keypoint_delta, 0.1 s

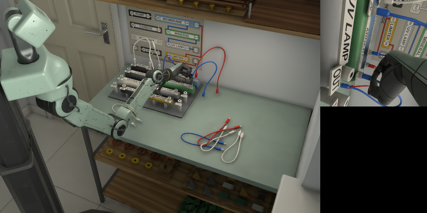R 135 1133 1553, 90 42 -4, 7 -5 100, 0, tips 23 47 129, 25 62 130, 8 54 76, -14 51 68. Base. Camera 1249, -3 65 76, 100 4 0

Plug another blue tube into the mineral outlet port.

R498514501498502498498502498t503524484i505478484m500500500r500500500 B500500500
